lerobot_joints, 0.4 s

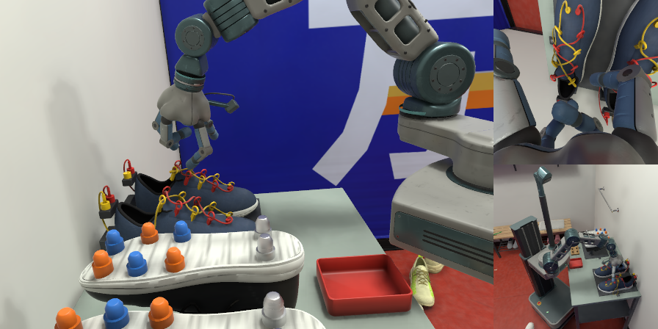R joints 21 -74 34 83 15 44 -63, 585 319 177, 33 13 -94, -24 97 5, 83, tips 0 -126 136, 45 0 151, 0 -24 98, -7 0 131. Torso joints 573. Base. Camera -122 708 433, 72 -60 -34, -66 -75 -7
{"j1.pos": 20.7, "j2.pos": -73.8, "j3.pos": 34.3, "j4.pos": 83.2, "j5.pos": 15.0, "j6.pos": 43.7, "j7.pos": -62.6, "grip.pos": 52, "thumb_x.pos": 0.0, "thumb_y.pos": -125.9, "thumb_z.pos": 135.8, "index_x.pos": 45.1, "index_y.pos": 0.0, "index_z.pos": 151.0, "middle_x.pos": 0.0, "middle_y.pos": -23.7, "middle_z.pos": 98.5, "ring_x.pos": -7.4, "ring_y.pos": 0.0, "ring_z.pos": 131.0, "t1.pos": 573.0, "forward.pos": 0.0, "left.pos": 0.0, "turn_left.pos": 0.0}

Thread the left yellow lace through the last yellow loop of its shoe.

{"j1.pos": 20.7, "j2.pos": -73.7, "j3.pos": 34.3, "j4.pos": 83.2, "j5.pos": 15.0, "j6.pos": 43.7, "j7.pos": -62.6, "grip.pos": 22, "thumb_x.pos": 0.0, "thumb_y.pos": -23.6, "thumb_z.pos": 166.0, "index_x.pos": 23.3, "index_y.pos": 0.0, "index_z.pos": 128.9, "middle_x.pos": 0.0, "middle_y.pos": 15.9, "middle_z.pos": 123.3, "ring_x.pos": -17.4, "ring_y.pos": 0.0, "ring_z.pos": 126.0, "t1.pos": 573.0, "forward.pos": 0.0, "left.pos": 0.0, "turn_left.pos": 0.0}
